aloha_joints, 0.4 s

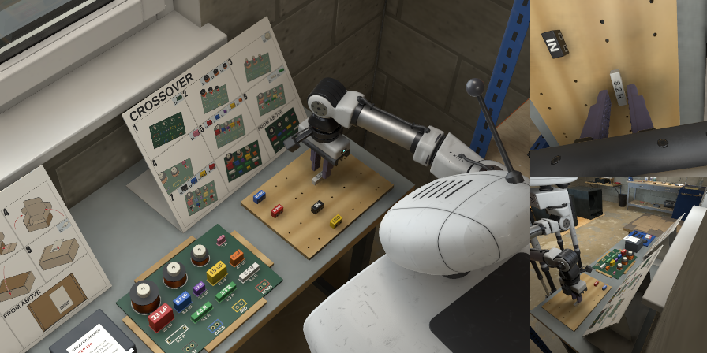R joints 80 92 -86 100 93 -94 -76, 687 -252 816, 0 0 -100, 99 12 0, 22. Torso joints 517. Base. Camera -130 546 2180, 50 -39 -77, -61 -79 0
[1.389, 1.609, -1.495, 1.752, 1.622, -1.640, -1.323, 0.20, 0.517, 0.000, 0.000, 0.000]

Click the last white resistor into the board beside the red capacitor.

[1.391, 1.597, -1.506, 1.759, 1.605, -1.628, -1.316, 0.20, 0.517, 0.000, 0.000, 0.000]
